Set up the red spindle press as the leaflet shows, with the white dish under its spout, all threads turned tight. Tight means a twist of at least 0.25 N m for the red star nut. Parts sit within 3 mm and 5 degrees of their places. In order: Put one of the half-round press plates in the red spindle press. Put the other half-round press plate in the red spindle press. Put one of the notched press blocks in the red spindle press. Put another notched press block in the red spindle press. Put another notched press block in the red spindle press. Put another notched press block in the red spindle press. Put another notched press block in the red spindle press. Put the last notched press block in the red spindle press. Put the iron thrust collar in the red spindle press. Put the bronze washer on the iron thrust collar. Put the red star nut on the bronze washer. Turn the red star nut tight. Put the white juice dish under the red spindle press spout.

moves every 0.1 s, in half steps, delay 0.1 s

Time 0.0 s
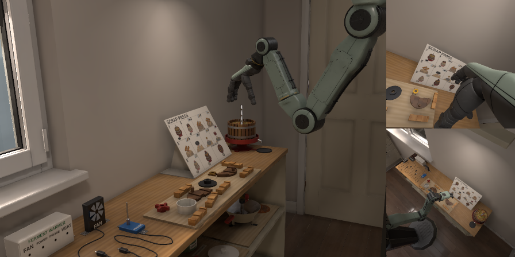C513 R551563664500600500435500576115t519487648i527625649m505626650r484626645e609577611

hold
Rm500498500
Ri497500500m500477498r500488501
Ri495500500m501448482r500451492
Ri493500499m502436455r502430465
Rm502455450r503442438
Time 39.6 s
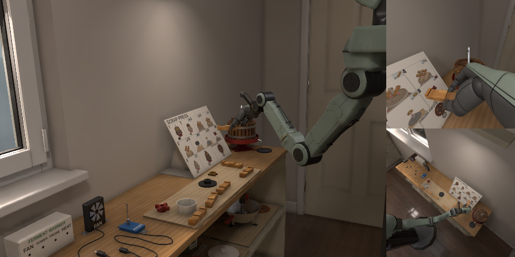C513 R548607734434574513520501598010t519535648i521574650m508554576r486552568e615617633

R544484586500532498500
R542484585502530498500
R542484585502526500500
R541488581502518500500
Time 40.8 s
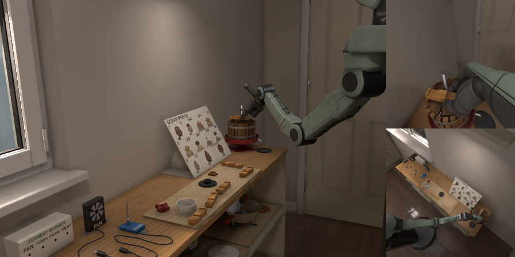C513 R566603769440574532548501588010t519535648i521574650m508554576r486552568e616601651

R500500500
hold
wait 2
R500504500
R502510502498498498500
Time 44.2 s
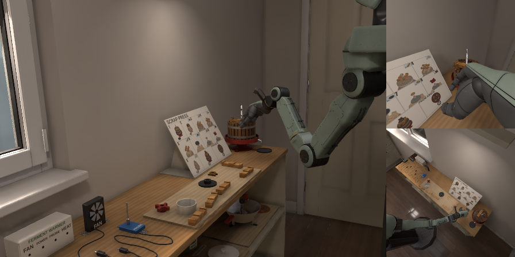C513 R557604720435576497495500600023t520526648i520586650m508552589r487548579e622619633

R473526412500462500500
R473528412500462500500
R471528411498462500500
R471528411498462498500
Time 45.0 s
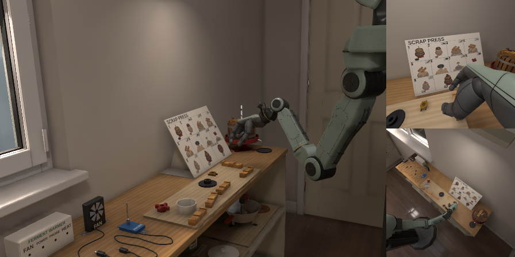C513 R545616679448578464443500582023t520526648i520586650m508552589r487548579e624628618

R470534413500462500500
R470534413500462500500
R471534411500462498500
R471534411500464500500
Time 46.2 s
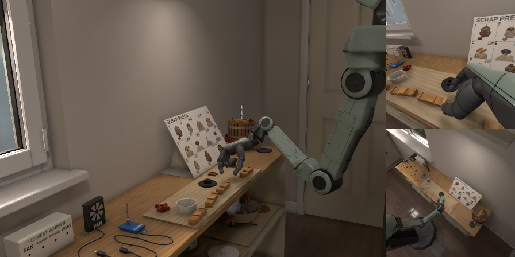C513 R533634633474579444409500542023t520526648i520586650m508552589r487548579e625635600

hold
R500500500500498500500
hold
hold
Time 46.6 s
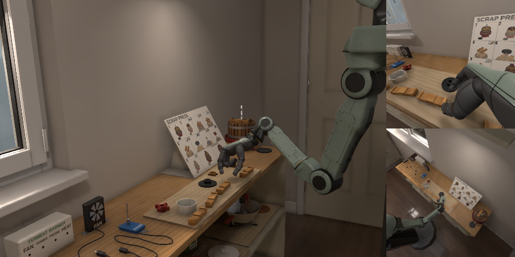C513 R533634633475579444409500541023t520526648i520586650m508552589r487548579e625635600

R494506488
R489516475
R485526466
R485532466
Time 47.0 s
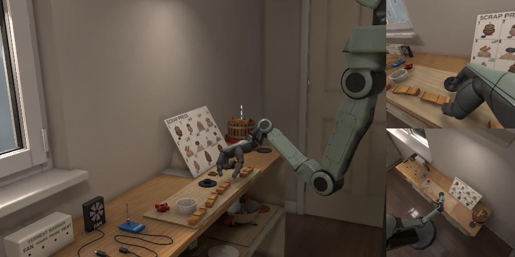C513 R531637630475579444409500541023t520526648i520586650m508552589r487548579e625635598

R488530471
R492522480t500501500i500499500
R495518487t500504500i501495500
R495514493
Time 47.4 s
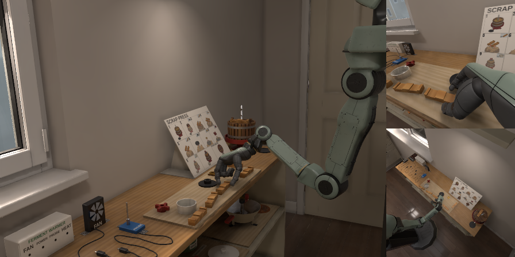C513 R529643624475579444409500541022t520528648i520584650m508552589r487548579e628637592

Rt500504500i501495500
Rt500503500i500496500
R500500500t500503500i500496500
Rt500503500i500496500
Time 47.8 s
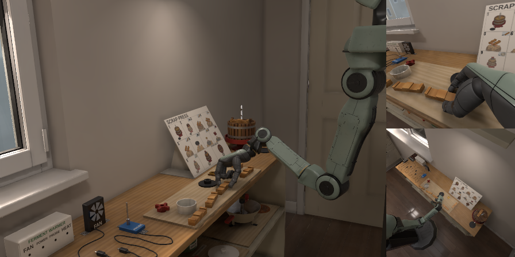C513 R528644623475579444409500541015t520532648i521579650m508552589r487548579e628637592

Rt499503500i500496500
Rt499503500i500495500
Ri500497499
Rt501508498i501491497m500500498r500500498
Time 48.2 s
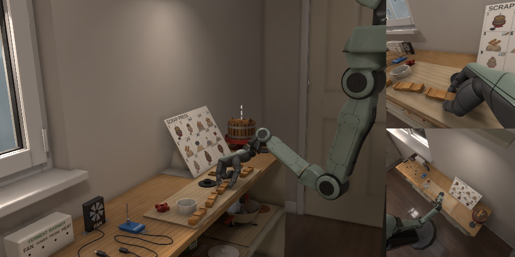C513 R528644623475579444409500541011t519534649i521576651m508552589r487548579e628637592

Rt502515496i503485495m500500496r500500496
Rt502517495i503484495
R502496500t502518495i503484495m500500496r500500496
R505480507t502517495m500500496r500500497
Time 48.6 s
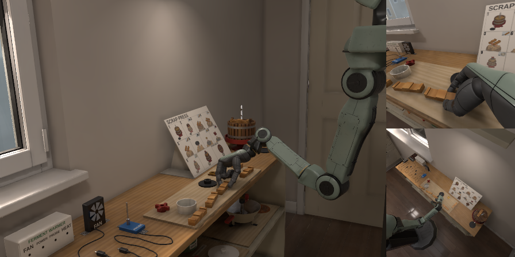C513 R528644623475579444409500541009t520535648i522575650m508552585r487548576e628637592

R511462517i502483495m500500496r500500497
R522448538500504502500m500500496r500501497
R534442559500508500500
R543442573498514500500m500500496r500501497
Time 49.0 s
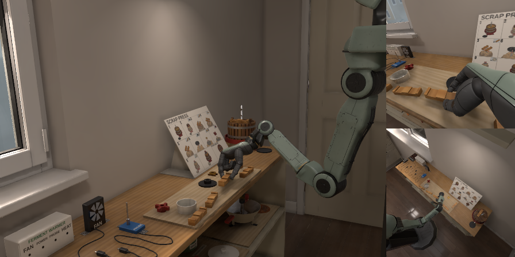C513 R533633631472579445410500544009t520535648i521575650m508552580r487549571e626635597

R547446580498520500500
R549452583500524500500m500501497r500501497
R551456583500528500500
R550458585500530500500
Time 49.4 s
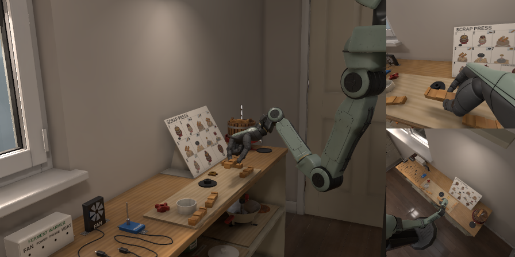C513 R542624647464578449418500558009t520535648i521575650m508553576r487550568e626634604

R548462587500530498500m500501500r500501499
R548464587500530498500
R548464587500530500500
R550466589500530500500
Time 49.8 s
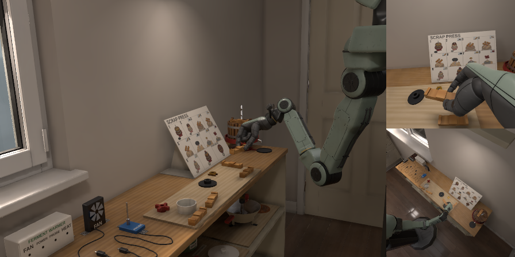C513 R553615667453578459434500575010t520535648i521575650m508554576r486551567e628632612

R548468589500530500500
R545468590500530500500
R545470590500530500500
R545472590502530500500
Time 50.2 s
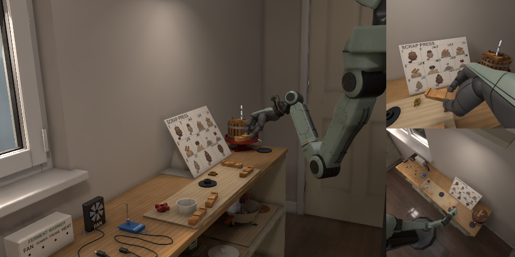C513 R563608688445578470453501588010t520535648i521575650m508554576r486551567e630628621

R545472592502532498500
R543474592500532498500
R541474591500530500500
R538476593502530500500
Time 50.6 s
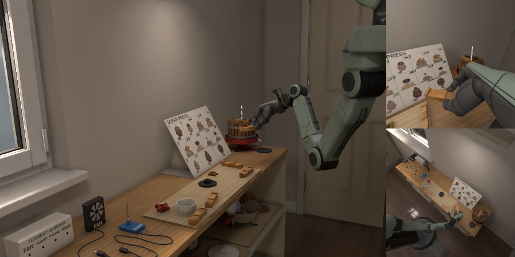C513 R573602709439578483474501597010t520535648i521575650m508554576r486551567e632623631

R538478595502532500500
R536478594502532500500
R536480596502532498500
R531482597500532498500
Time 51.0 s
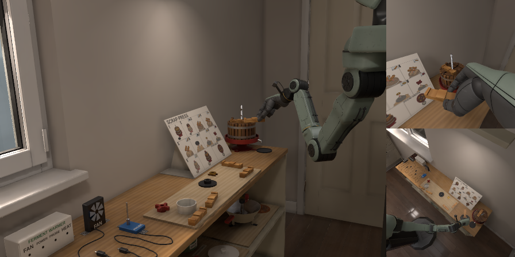C513 R582596730437577498497500600010t520535648i521575650m508554576r486551567e633616640

R527484598500532500500
R525486600502532500500
R520490601502532500500
R510494601502530498500t503516496
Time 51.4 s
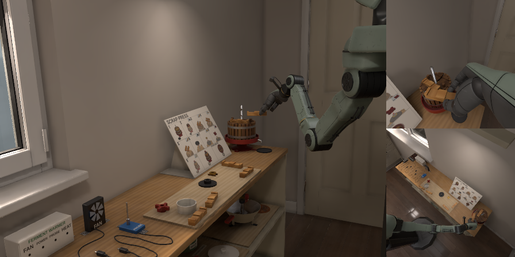C513 R589593756438577514523502597010t520536648i521575650m508554576r486551567e632605652

R500502600502530498500
R480512596504528499500
R460522585504526499500
R441534561502518500500
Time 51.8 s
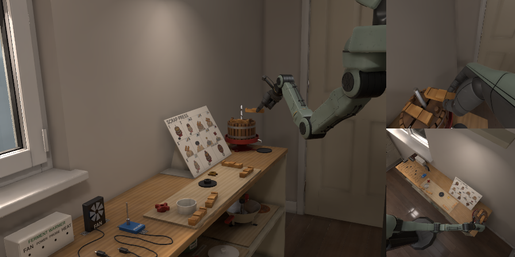C513 R587594776442578525540501592010t520535648i521575650m508554576r486551567e628596658

R429540533502512500500
R440534513
R456522502
R478512497
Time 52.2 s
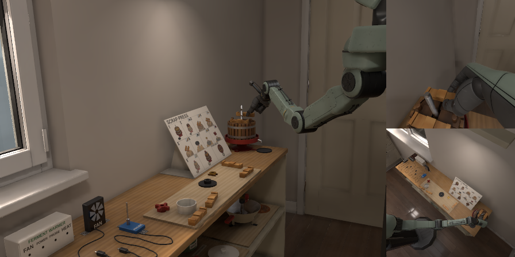C513 R575601783444577529547501588010t520535648i521575650m508554576r486551567e620589660

R492504498
hold
hold
hold
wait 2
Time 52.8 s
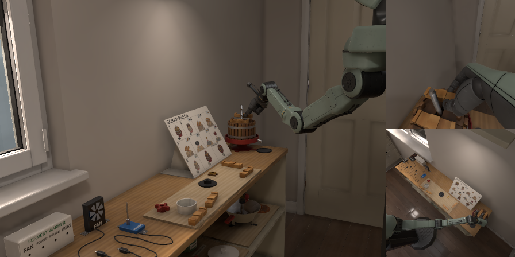C513 R573602783444577530547500588010t520535648i521575650m508554576r486551567e618589660

R499504496498500498500
R497510493497502495500
R497514493
R498516498
R500514500
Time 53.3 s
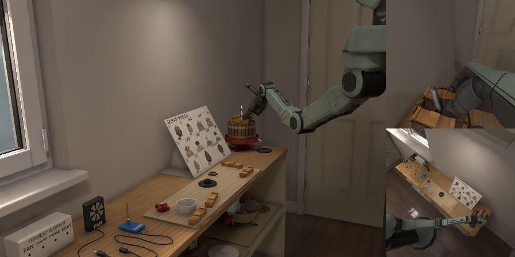C513 R573605782446579529548500588010t520535648i521575650m508554576r486551567e618590659

R500510500t502513497i502487496
R500506500t501504499i501496499
R500504500t500499500i500501500
R500500500
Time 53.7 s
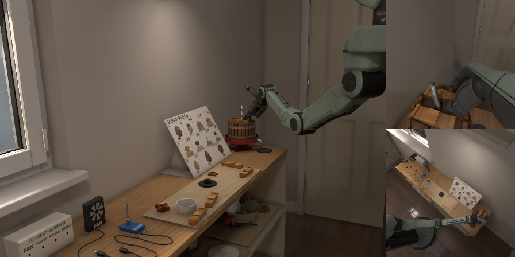C513 R573607782446579529548500588011t520535648i521575650m508554576r486551567e618591659

Rt500499500
R500496500i500501500
Rt500497500i499503500
Rt500495500i499507500m500499503r500499504
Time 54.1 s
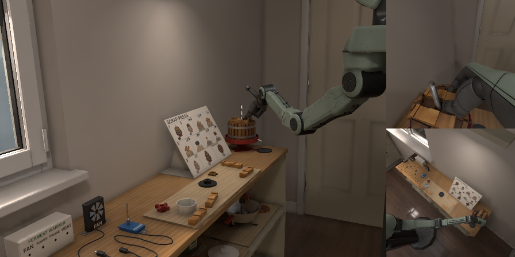C513 R573607782446579529548500588014t520533649i521577650m508554576r486551567e618591659

Ri499505500m500500507r500499506
Rt499499500m500500507r500499507
Rm499501505r500499507
R500498498m499500503r500499506
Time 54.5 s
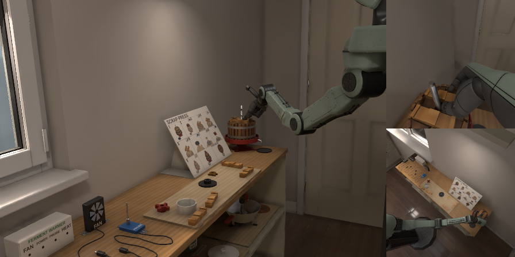C513 R573607782446579529548500588020t520529649i520583650m508554583r487550574e618591659

R503484488m500500503r500499504
R504470472t500499500i500501500r500499502
R499464449t500497500i499503500m500500503
R492466426r500500501
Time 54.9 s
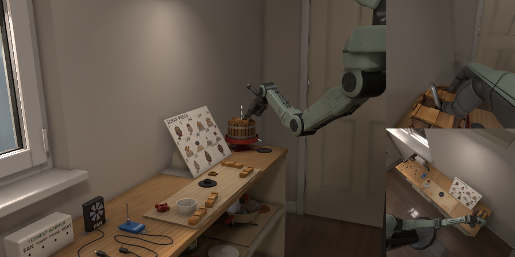C513 R573602778446579530548500588021t519529649i520584650m508554586r487549579e618595656

R481474410
R473482400498498498500m500499502
R472490395499496494500
R469496394503494488500
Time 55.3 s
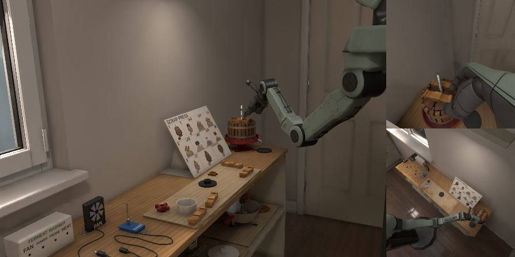C513 R570597760446579530548499588024t519527649i519586650m508553588r487549580e616603648

R466500396504492482500
R462502397505490477500
R462506397508488475500
R462508395508484473500
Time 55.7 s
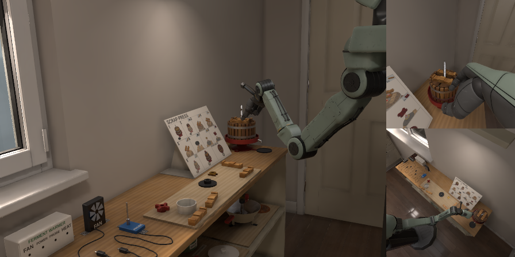C513 R563597735457584531542488590024t519527649i519586650m508552589r487549580e610615633

R462508395508482473500
R462510397508482475500
R462512397510482476500
R462514397510480476500
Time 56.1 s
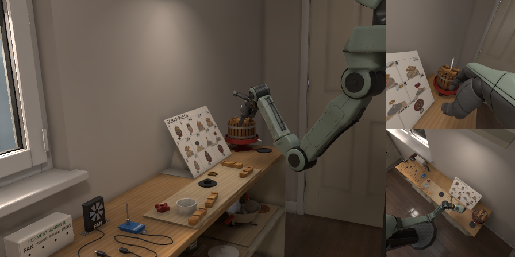C513 R556598715468589533529476593024t519527649i519586650m508552589r487549580e607620622

R462514397510478476500
R462514397509476477500
R462516397509476477500
R461516399507476477500
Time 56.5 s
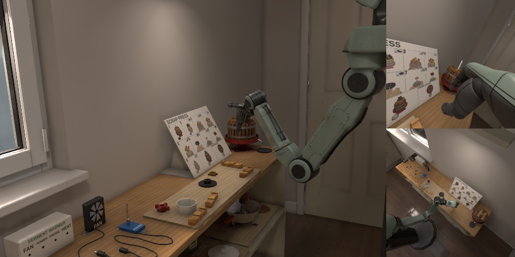C513 R548601692478591536509465593024t519527649i519586650m508552589r487549580e606626608

R459518399507476479500
R462518397507474479500
R462518397507474479500
R461518399507474479500
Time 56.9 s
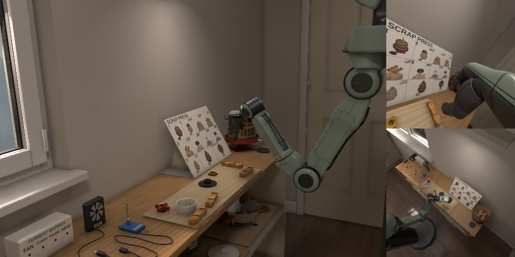C513 R540605667487591540483458589024t519527649i519586650m508552589r487549580e607631592

R461520399507474479500
R461522399505474479500
R461522399505474479500
R461520399505476479500
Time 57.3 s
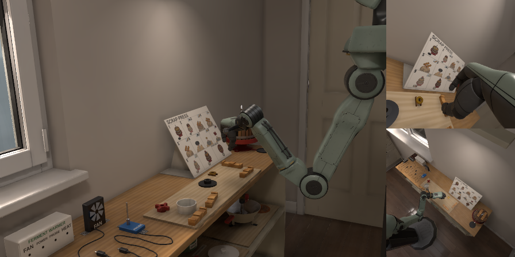C513 R532609647493590543462458582024t519527649i519586650m508552589r487549580e608632585

R461520399503476478500
R461522401503476478500
R463522401503476478500
R463522399503478476500
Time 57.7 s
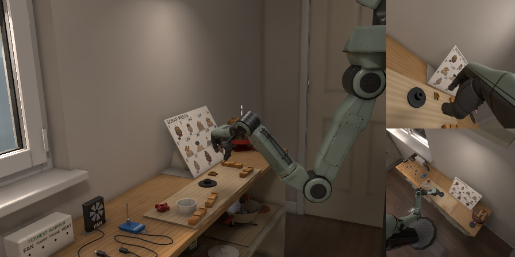C513 R524613625500589546441463572024t519527649i519586650m508552589r487549580e607632577

R461522399503480476500
R461522401505480477500
R463524401505480477500
R461524401503482476500
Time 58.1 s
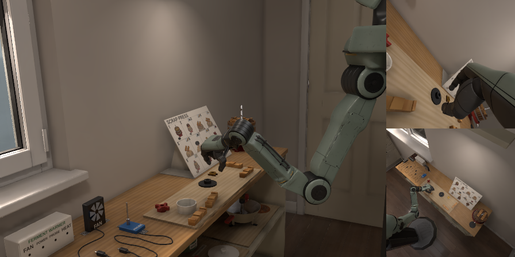C513 R516618603509586551425472560024t519527649i519586650m508552589r487549580e602630569

R460524403504484474500
R461524401506486475500
R463526401506486475500
R463526401508488475500
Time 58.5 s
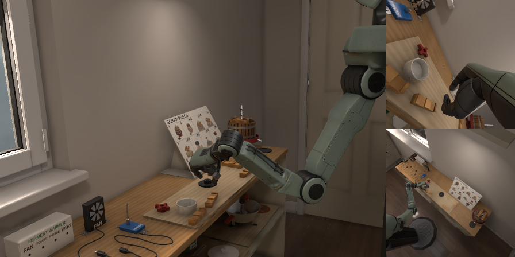C513 R507624578520579558413488547024t519527649i519586650m508552589r487549580e592623557

R463526401507492479500
R463528401504494484500
R467528409502496490500
R473526420501498496500
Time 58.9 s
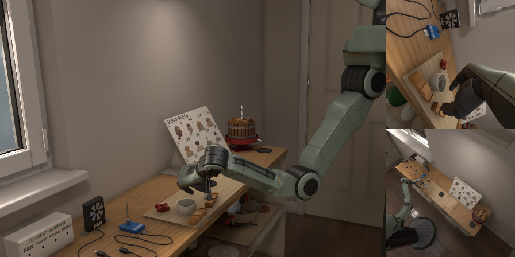C513 R500629559528573563409498542024t519527649i519586650m508552589r487549580e585615548

R481520440498498500500
R490514465
R495508485
hold
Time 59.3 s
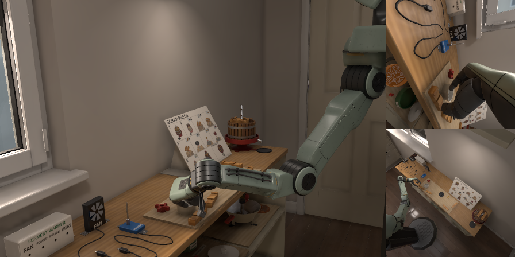C513 R495634545529571564409500541024t519527649i519586650m508552589r487549580e581608540

hold
hold
hold
hold
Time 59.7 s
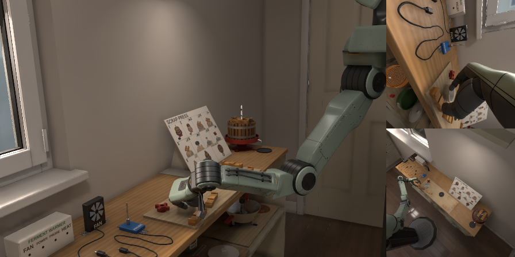C513 R495634545529572563409500541024t519527649i519586650m508552589r487549580e581609540

hold
R502516509
R507532516
R507538516
R506534512t500502500i500496499
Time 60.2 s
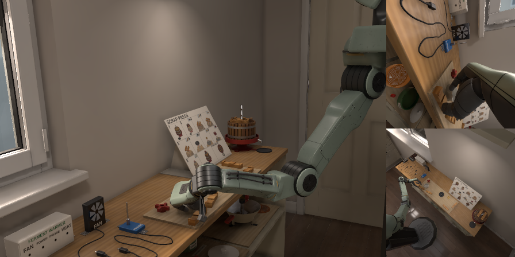C513 R496639547529572563409500541024t519527649i519586650m508552589r487549580e582610541

R503526507t500505500i501493500
R503518505
R502510502t500504500i501495500
Rt500504500i501494500
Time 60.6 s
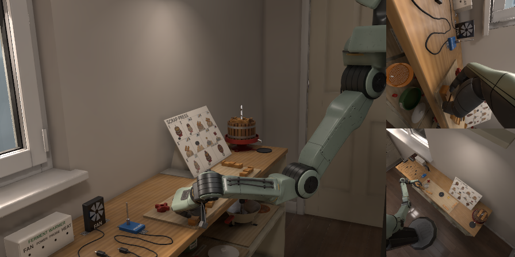C513 R497644549529572563409500541016t519531649i520580650m508552589r487549580e584612543

Rt500504500i500494500
Rt500504500i500494500
Ri500496499
Rt501509498i502490497m500500498r500500497
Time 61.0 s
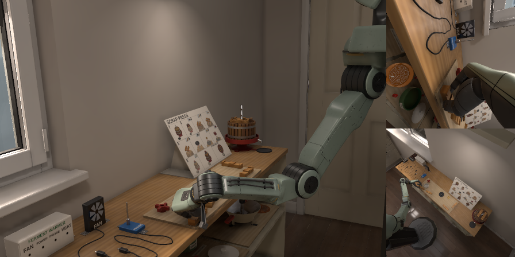C513 R497644548529572563409500541012t519533649i521575651m508552589r487549580e584613543

Rt502516495i503484494m500500496r500500496
Rt502518494i503483494
Rt502519494i503482494m500500496r500500497
Rm500500496r500500497
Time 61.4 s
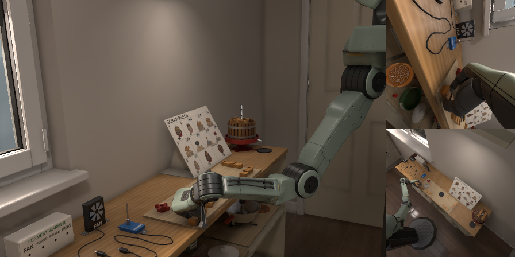C513 R497644548529572563409500541010t520534648i521574650m508553586r487549576e584613543

R502496502t501519495m500500496r500500497
R504482509m500500496r500501497
R506466520t502518495i502482494m500500496r500501497
R513454542
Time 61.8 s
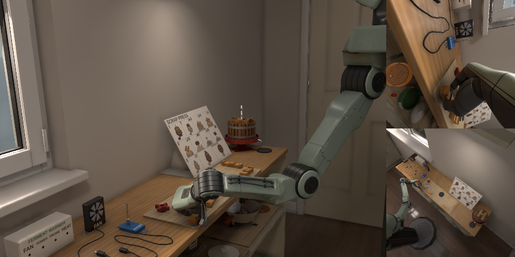C513 R497642550528572563409500541009t519535648i522574650m508553580r487549572e584613543

R520450564m500500497r500501497
R527456582
R529460589m500501498r500501498
R530464593502502498500
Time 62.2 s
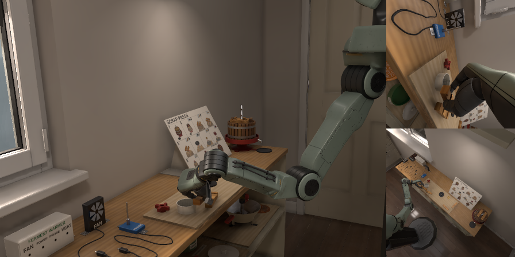C513 R502631565528572563409500541010t519535648i521574650m508553577r487551569e587618550

R530466595502504498500
R529470597
R531472597
R531474597
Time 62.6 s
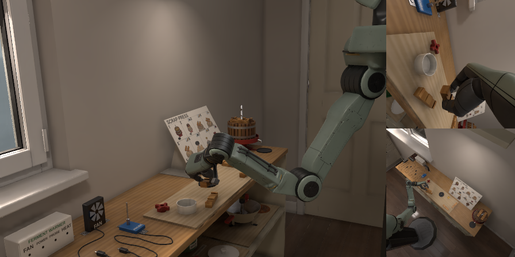C513 R509624586529572563409500542010t519535648i521574650m508554576r487551568e591623559

R531476597502502498500
R531478597
R531478597
R531478597502502500500
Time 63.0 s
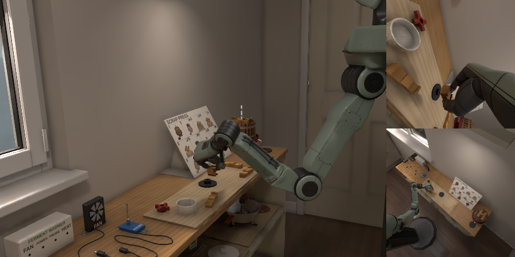C513 R516619608530572563410501543010t519535648i521574650m508554576r487551568e595626569

R531480599
R531480599
R531480597502502500500
R531482597
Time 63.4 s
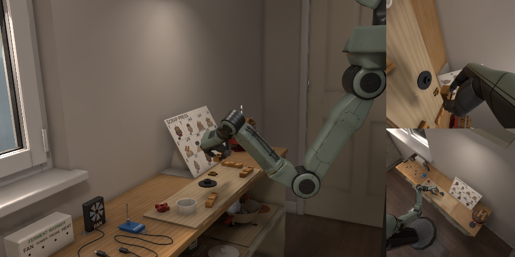C513 R523614630531572563410500544010t519535648i521574650m508554576r487551568e597628578

R531482599
R531482599
R531482599500502498500
R531482597
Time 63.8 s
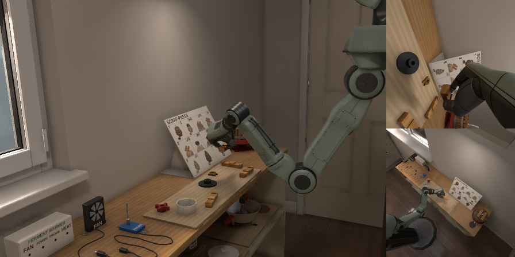C513 R530611652531572562411500545010t519535648i521574650m508554576r487551568e598628588

R531484597502502500500
R533486598
R533484600
R531484599
